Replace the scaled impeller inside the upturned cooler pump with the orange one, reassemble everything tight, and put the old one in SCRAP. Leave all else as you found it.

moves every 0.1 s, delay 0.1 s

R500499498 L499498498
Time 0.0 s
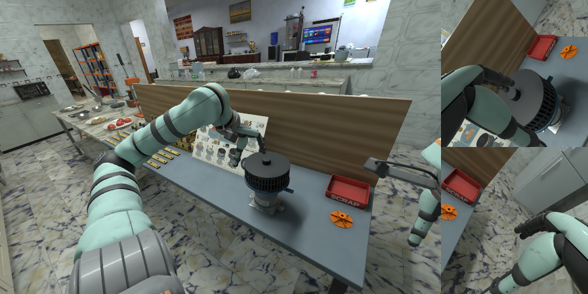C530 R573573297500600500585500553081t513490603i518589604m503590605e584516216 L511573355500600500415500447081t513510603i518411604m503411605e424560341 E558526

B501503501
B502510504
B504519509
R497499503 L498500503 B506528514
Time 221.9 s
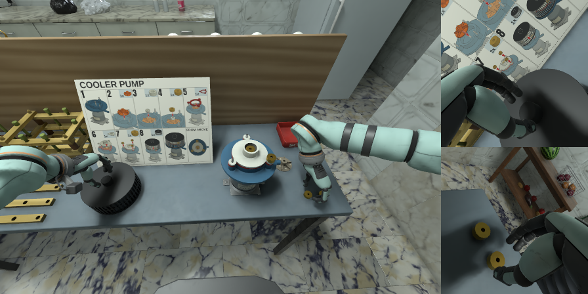C549 R571630315499600499542499409034t513515604i520562605m505562605e606559290 L413614319501600500487500401036t513485605i520437606m505437605e368580235 E498541

hold
R499504500501500500500
R499509500
R500508500
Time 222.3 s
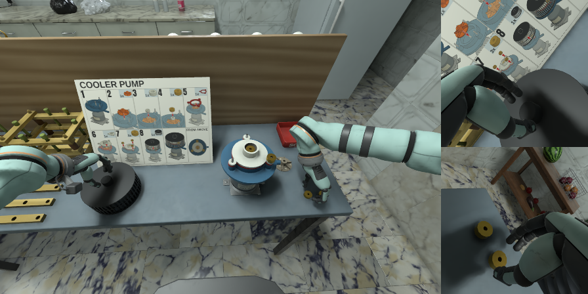C549 R570632315500600500542500409034t513515604i520562605m505562605e606561290 L413614319501600500487500401036t513485605i520437606m505437605e368580235 E498541

R500506499t500504500i500497500m500498500
R500506499501500500500t500506500i500495500m500496500
R500505499m500496500
Rt500505500i500495500m500496500
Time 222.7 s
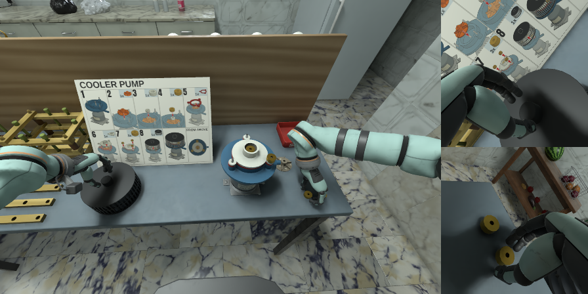C549 R570635316500600500542500409028t513519604i521559605m505560605e605563290 L413614319501600500487500401036t513485605i520437606m505437605e368580235 E498541

R501500499t500504500i500495500m500496500
Rt500504500m500496500
Rt500500499i499500500m501500500
Rt501507498i499497499m500498499
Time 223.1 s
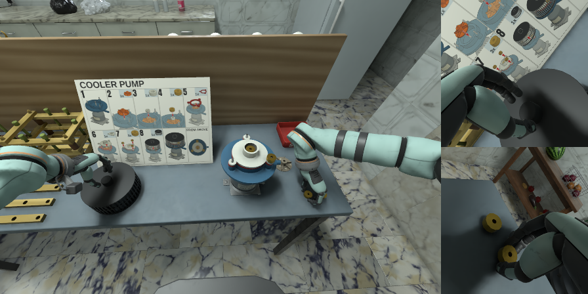C549 R570636316500600500542500409020t513523605i521555605m505555605e605563290 L413614319501600500487500401036t513485605i520437606m505437605e368580235 E498541

Rt502514496i498493498m500495498
Rt502518495i499491497m500493497
Rt502516495
R500497499500499499500t501512497m500495499
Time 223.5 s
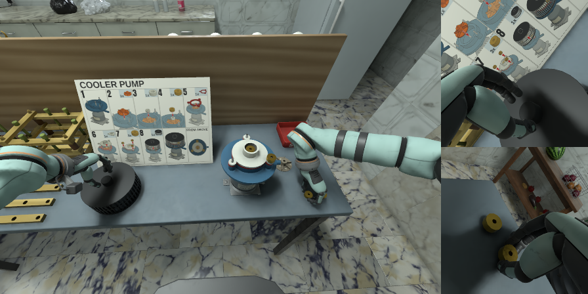C549 R570636315500600500542500409017t513525604i520555605m505554604e605563290 L413614319501600500487500401036t513485605i520437606m505437605e368580235 E498541

R499489499500493499500t501510497i499492498m499496499
R498478499500484500500t501511497
R492467500501469500500
R486458500500457500500t502512497
